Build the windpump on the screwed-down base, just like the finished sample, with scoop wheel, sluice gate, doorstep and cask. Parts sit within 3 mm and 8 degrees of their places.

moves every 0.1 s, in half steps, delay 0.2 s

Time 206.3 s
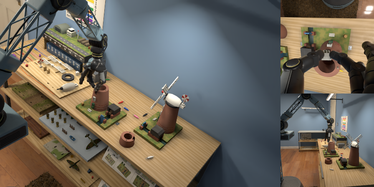C536 R471730570505598480423517561012t500480675i530595676m500515676r470594676e431587507

R500504500505500507500
R501504497505500507500
R502502499505500509500
R501502497507500508500
R503504497507500508500
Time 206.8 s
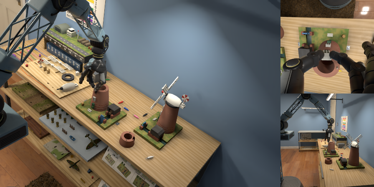C536 R471731570501598483422512562012t500480675i530595676m500515676r470594676e433587506

R503504497507500508500
R506504498507500508500
R505504496508500510500
R505504496508500510500
R503504497508500510500
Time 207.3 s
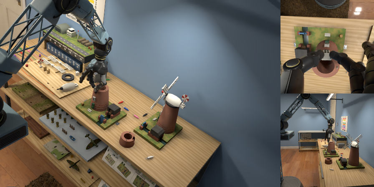C536 R472731569494599489422503562012t500480675i530595676m500515676r470594676e437587502

R503504497507500508500
R501504497
R502504499501500504500
hold
hold
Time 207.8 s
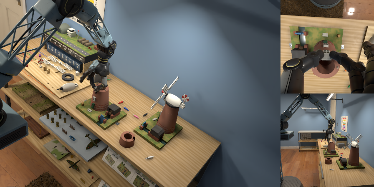C536 R472732569488599494422494562012t500480675i530595676m500515676r470594676e442588497

hold
R500504500
hold
R500508500
R500508500498500501500
R500510500
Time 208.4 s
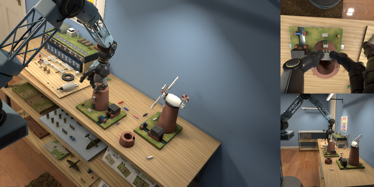C536 R473732569487599494422494562012t500480675i530595676m500515676r470594676e443588497

R501510502
R500508500
R500506500
hold
hold
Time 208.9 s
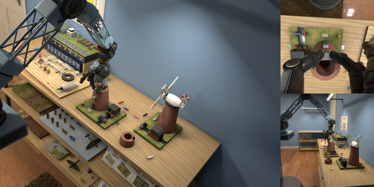C536 R473734569486599493422494562012t500480675i530595676m500515676r470594676e444589498

hold
Rt500510497m500486495
Rt500501500m500499500
Rt500499500m500501500
hold
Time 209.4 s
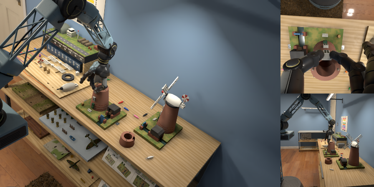C536 R473734569487599493422494562012t500480675i530595676m500516677r470594676e444589499

Rt500499499m500500499
Rt500499499
Rt500495500i500502499m500504500r500502499
Rt500493500i500515492m500508500r500515492
Rt500494501i500522487m500508501r500520489
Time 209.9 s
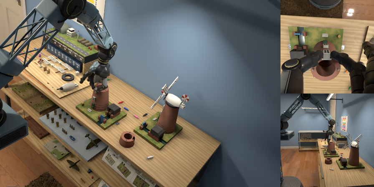C536 R473734569487599493422494562017t500478675i530595676m500518677r470594676e444589498

Rt500497501i500522485m500505501r500517490
Ri500514489r500514490
Ri500510492r500512491
hold
R500498500i500504497r500505496
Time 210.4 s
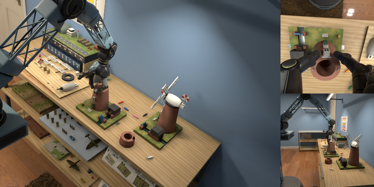C536 R473734569487599493422494562031t500472676i530619661m500526678r470617663e444589498

R500492500r500502498
R500482500r500501499
R500472500
R500464500
R502466499
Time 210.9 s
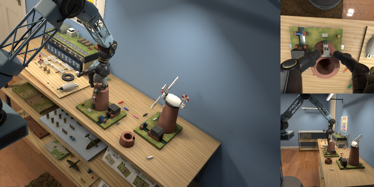C536 R473731569487599493422494562031t500472676i530624657m500526678r470624657e443589498

R502474499
R500484500
hold
R500500500
hold
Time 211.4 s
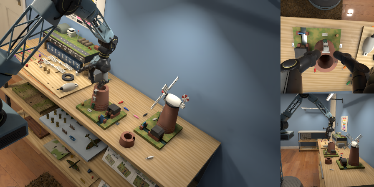C536 R473724569487599493422494562031t500472676i530624657m500526678r470625657e440585495

hold
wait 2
Rt500491504i500496504m500509503r500495504
Rt500470507i500485511m500524505r500485512
Rt500449504i500475517m500548504r500474518
Rt500444497i500475516m500550499r500472517
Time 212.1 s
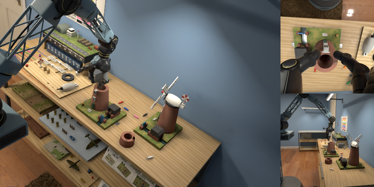C536 R473724569486599493422494562033t500471677i530624658m500527679r470624658e440585495

Rt500462494i500479511m500537496r500478511
Rt500478494m500523495
Rt500489496m500511497
Rm500506498
R502502499t500499499i500498500m500500499r500498500
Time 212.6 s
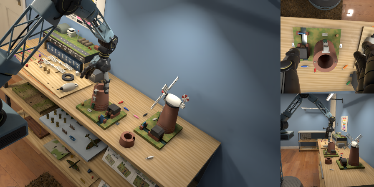C536 R473724569487599493422494562149t500413678i530593677m500585680r470591678e440585495

R507502491500504500500t500505499i500494500m500496499r500495500
R517502481500508500500t500509500i500492500m500492500r500492500
R532502465501512497500t500510499i500490500m500490500r500490500
R547502452501518497500t500510500i500490500m500490500r500489500
R562502434501526497500t500509500i500489500m500489500r500489500
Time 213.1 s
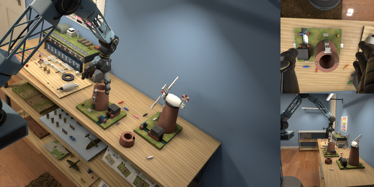C536 R474724567486599493423494564149t500413677i530585678m500585678r470585678e441585494

R575502423503530497500t500507500i500489500m500489500r500489500
R584504413502532495500t500506500i500489500m500489500r500489500
R587508410502534495500t500506499i500491500m500491500r500496500
R587516410502536493500t500507499i500496500m500496500r500496500
R585526411502536493500t500508500i500497500m500497500r500497500
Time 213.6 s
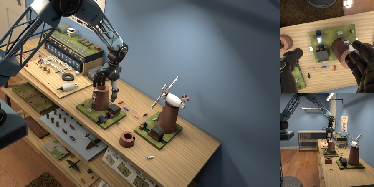C536 R491724551488599498439495579120t500425677i530568678m500568678r470568678e443582485

R582538414500536494500t500500501
R580550419500536494500t500510501i500492500m500492500r500491500
R575564425500534494500t500500499i500499500m500499500r500499500
R568574429500534494500t500503499i500501500m500501500
R558578437500532494500t500500499
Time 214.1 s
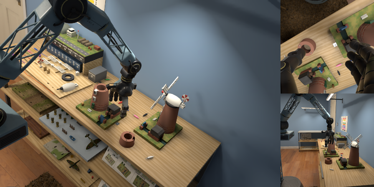C536 R513731529493600502467496594107t500432677i530562678m500562678r470562678e451585477

R550578449499530492500
R536572464500522494500
R525562474500516494500
R516544486501510496500
R506530494499506498500
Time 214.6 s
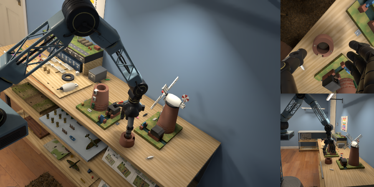C536 R527750514498600503494497600104t500435676i530562678m500562678r470562678e463595476

R502516499
R500510500
R500504500
hold
hold
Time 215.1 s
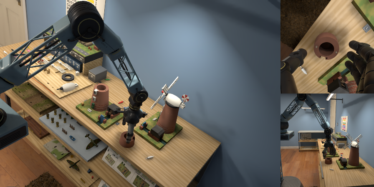C536 R529757512499600503499497600104t500435676i530562678m500562678r470562678e466599477

hold
R500504500
R500508500
R500516500
R500520500
R500526500
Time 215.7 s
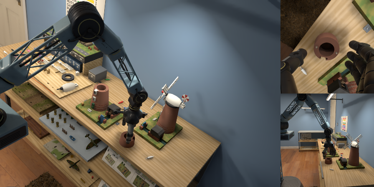C536 R529758512500600503498497600104t500435676i530562678m500562678r470562678e467600478

R501532502
R501534502
R501532502
R500528500500500500500
R500524500
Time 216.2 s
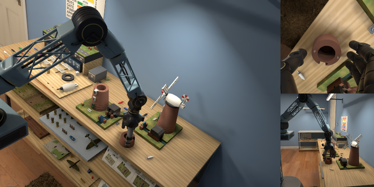C536 R530765512499600503498497600104t500435676i530562678m500562678r470562678e470604479

R502518499
R502512499
hold
hold
hold
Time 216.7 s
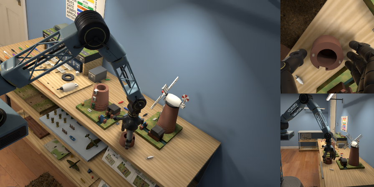C536 R530769512499600503498497600104t500435676i530562678m500562678r470562678e472607480

Rt500505500i500497500m500498500r500497500
Rt500509500i500494500m500494500r500494500
Rt500512500i500491500m500491500r500490500
Ri500489500m500489500r500489500
Rt500506500i500489500m500489500r500488500
Rt500504500i500489500m500489500r500488500
Rt500494500i500500499m500500499r500501500
Rt500505499i500498499m500496499r500498499
